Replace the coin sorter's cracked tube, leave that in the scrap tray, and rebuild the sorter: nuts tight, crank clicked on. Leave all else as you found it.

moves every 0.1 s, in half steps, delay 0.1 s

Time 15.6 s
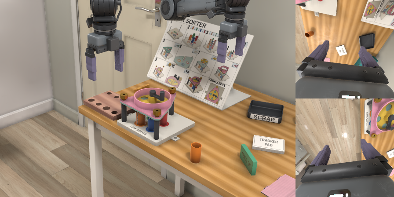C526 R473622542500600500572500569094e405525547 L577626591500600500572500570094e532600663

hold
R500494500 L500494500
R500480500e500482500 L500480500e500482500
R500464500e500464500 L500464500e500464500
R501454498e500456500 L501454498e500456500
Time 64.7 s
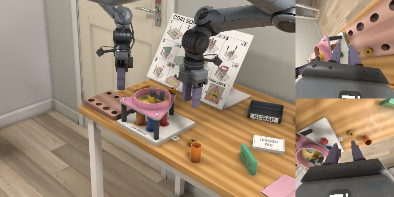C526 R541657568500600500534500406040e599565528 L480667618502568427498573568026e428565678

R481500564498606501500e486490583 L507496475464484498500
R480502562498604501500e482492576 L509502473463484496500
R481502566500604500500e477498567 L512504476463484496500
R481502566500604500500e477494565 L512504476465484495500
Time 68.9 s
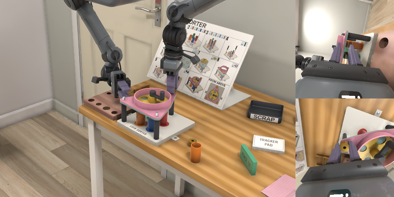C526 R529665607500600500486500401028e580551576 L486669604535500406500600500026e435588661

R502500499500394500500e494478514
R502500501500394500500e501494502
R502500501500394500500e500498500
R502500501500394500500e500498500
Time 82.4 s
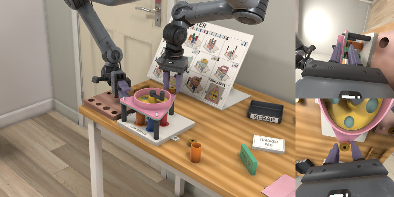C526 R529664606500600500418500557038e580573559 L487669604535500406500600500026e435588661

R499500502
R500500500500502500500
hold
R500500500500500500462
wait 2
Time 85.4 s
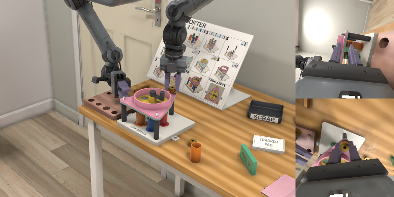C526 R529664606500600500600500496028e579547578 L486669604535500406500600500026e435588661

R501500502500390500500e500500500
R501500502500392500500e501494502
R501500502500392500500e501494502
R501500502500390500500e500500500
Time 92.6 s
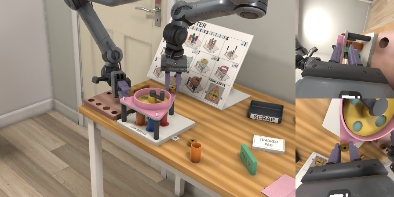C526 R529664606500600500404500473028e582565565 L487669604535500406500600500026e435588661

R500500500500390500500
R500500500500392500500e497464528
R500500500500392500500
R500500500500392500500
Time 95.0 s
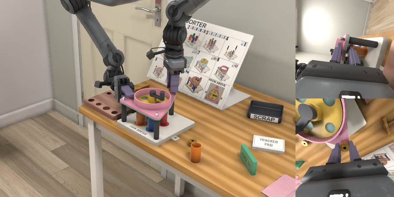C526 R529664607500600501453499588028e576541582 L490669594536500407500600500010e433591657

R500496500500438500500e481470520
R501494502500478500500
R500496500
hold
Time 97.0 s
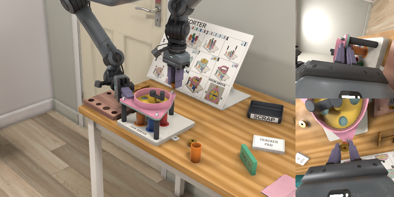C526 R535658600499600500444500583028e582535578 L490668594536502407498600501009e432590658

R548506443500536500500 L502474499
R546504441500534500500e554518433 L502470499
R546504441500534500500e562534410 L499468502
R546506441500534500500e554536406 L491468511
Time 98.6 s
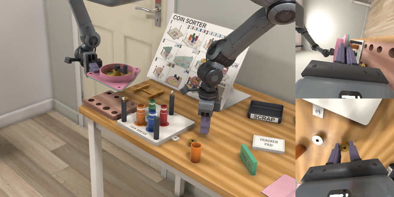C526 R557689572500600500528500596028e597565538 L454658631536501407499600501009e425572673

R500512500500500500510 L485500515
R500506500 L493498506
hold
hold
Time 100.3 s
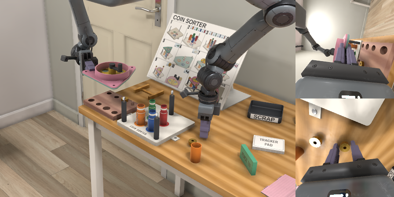C526 R557691572500600500528500596038e596566538 L451658634536502407499600501009e426572673

R500476500
R502454501500502500500
R501434502500504500500
R500414500500506500500
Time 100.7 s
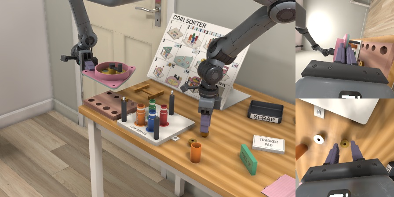C526 R557679572500600500530500595038e600561536 L451658634536502407499600501009e426572673

R494400502500508500500
R477404507500512500500
R452420516500516500500
R422454524498518501500
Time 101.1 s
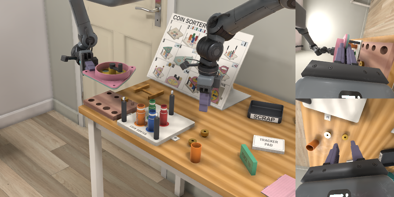C526 R550660574500600501539499592038e603552536 L451658634536501407499600501009e426572673

R400484528498518501500
R390498531500520500500
R392500530500520500500
R394500530500520500500e429538587
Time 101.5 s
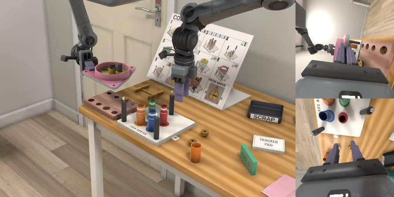C526 R529659580500600500551500586038e592560554 L451658634536502407499600501009e426572673

R395500532500520500500
R394504530500520500500e416522584
R400510528500520500500e413512581
R425526523500520500500
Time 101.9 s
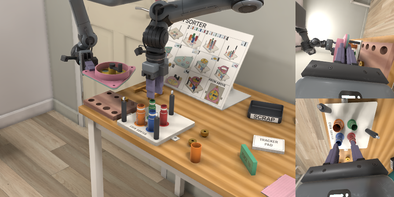C526 R506660586500600500564500577038e574566573 L451658634536502407499600501009e426572673

R450540514500520500500
R476538505500514500500
R494528502500508500500
R502514501
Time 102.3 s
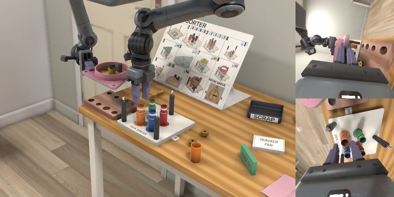C526 R499668588500600500572500570038e566571574 L451658634536502407499600501009e426572673

hold
hold
hold
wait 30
R498508501
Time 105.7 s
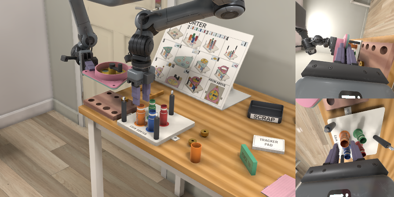C526 R500668588500600500572500570038e567572574 L451658634536502407499600501009e426572673

R498518501
R498524501
R501528502
R501524502
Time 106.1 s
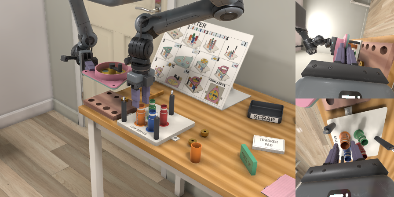C526 R499673588500600500572500570038e565574573 L451658634536502407499600501009e426572673

R500518500
R500510500501500502500
hold
hold
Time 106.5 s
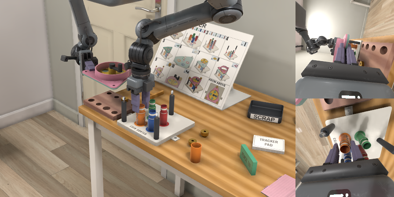C526 R499676588500600500572500569038e565575572 L451658634536502407499600501009e426572673

R500500500500500500497
R500500500500500500496
hold
hold
R501500502500500500497
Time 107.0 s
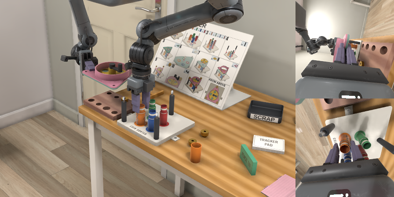C526 R499676588500600500572500570034e565575572 L451658634536502407499600501009e426572673

hold
R500500500500500500497
hold
hold
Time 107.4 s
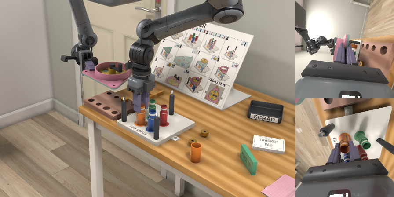C526 R499676588500600500572500570028e565575572 L451658634536502407499600501009e426572673

hold
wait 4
R501490502
R501478502
R500460500
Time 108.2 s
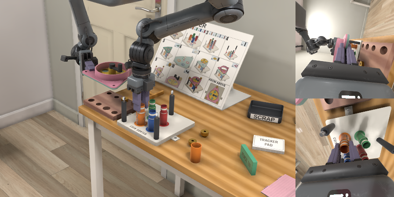C526 R500674588500600500572500570028e566574573 L451658634536502407499600501009e426572673

R498444501
R501434502e508462523
R501426502e506440538
R503416495e505416548
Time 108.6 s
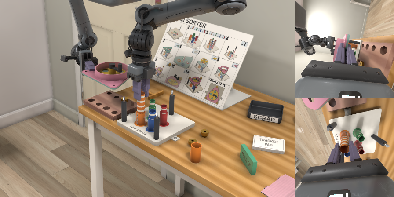C526 R499659589499600500572500569028e568565578 L451658634536501407499600501009e426572673

R512414484e510404543
R534440459e529422515
R556472434e552456479
R567492421e566486452
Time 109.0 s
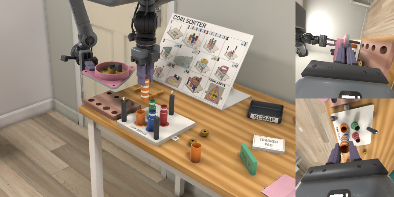C526 R509646578500600500572500570028e575549581 L451658634536502407499600501009e426572673

R566500419e569500437
R566504419e571508422
R568504418e572504411
R566504419e574508388
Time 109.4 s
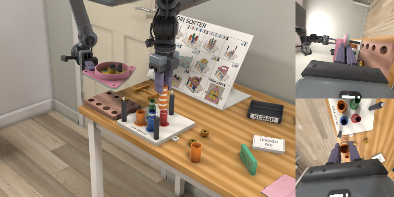C526 R524646560500600500572500570028e591549564 L451658634536502407499600501009e426572673

R567504421e573510361
R566504419
R566506419
R560518431e533484322
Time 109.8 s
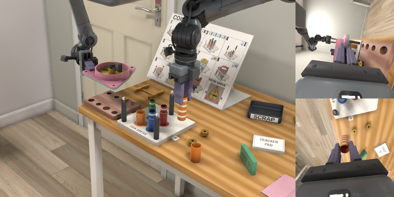C526 R537647544500600500572500570028e606548531 L451658634536501407499600501009e426572673

R550534442e508502315
R534548459e485520351
R519554478e477530405
R509546493e482528451
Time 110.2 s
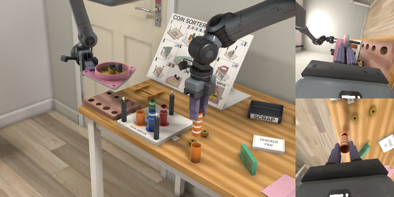C526 R545657535500600500572500569028e604551499 L451658634536501407499600501009e426572673

R502530499e488520479
R500514500
hold
hold
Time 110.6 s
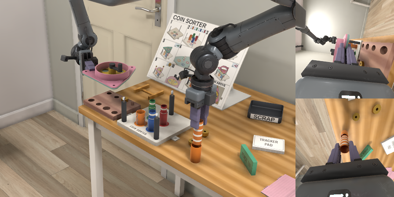C526 R545661534500600500572500570028e603554496 L451658634536502407499600501009e426572673

hold
hold
hold
R499500502
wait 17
R498504501
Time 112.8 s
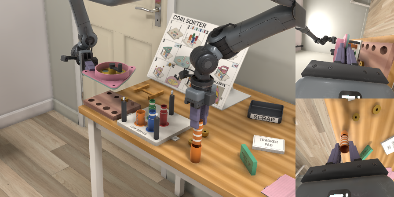C526 R545661534500600500572500570028e603554497 L451658634536502407499600501009e426572673

R498510501e493512491
R498514501e492514486
R500518500e493514490
R502528499
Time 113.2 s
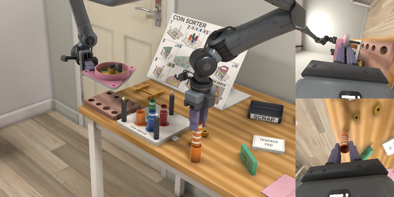C526 R545665535500600500572500569028e601557495 L451658634536502407499600501009e426572673

R500538500
R498544501
R500546500
R499536498
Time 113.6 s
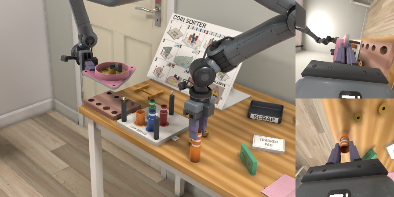C526 R545673534500600500572500569028e600561496 L451658634536502407499600501009e426572673

R499524498
R500512500
hold
hold
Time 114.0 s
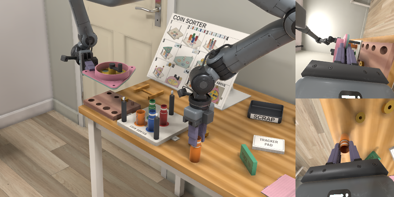C526 R544676534500600500572500570028e599563497 L451658634536502407499600501009e426572673

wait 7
R500500500500500500515
hold
hold
hold
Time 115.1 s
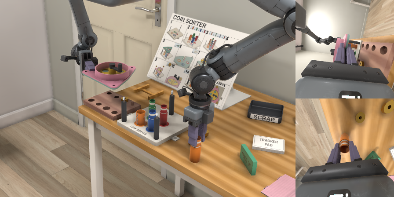C526 R544676534500600500572500570043e599563497 L451658634536502407499600501009e426572673

hold
R500494500
R500484500
R501464502
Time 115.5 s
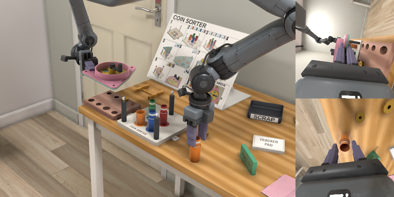C526 R544674534500600500572500569043e599562496 L451658634536502407499600501009e426572673

R499446502
R487436514
R474434532
R456456556
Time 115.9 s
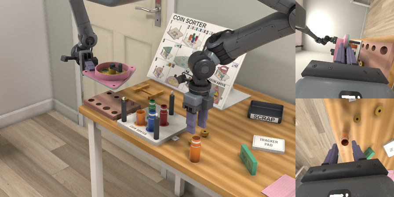C526 R542661537500600500572500570043e601559499 L451658634536501407499600501009e426572673

R443482572e491550638
R435496579e474554651
R434500581e459550642
R432502577e453528649
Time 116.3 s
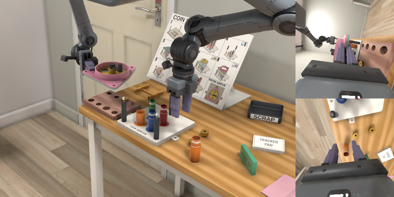C526 R526659556499600500572500570043e596570529 L451658634536502407499600501009e426572673

R434500577e449498658
R437498580e443484645
R437500578e435482624
R434500577e430474613
